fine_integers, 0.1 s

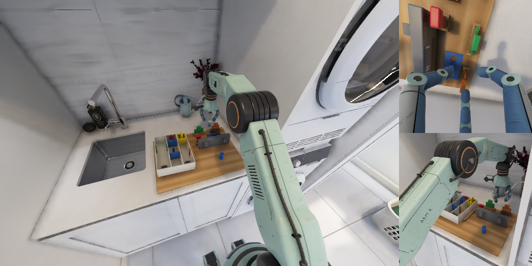R 628 -65 116, 0 0 -100, 94 -33 0, 48, tips 0 -32 146, 28 16 147, -28 16 146. Base. Head -18 43. Camera 51 185 609, 69 -22 -69, -31 -95 0
62763,-6467,11620,-25579,-18176,-38,4838,0,-3230,14610,2784,1638,14674,-2770,1596,14644,0,0,0,-3148,7588

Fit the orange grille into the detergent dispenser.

63291,-9689,11520,-24161,-20021,-34,4869,0,-3206,14570,2747,1648,14692,-2759,1660,14636,0,2,0,-3136,7586
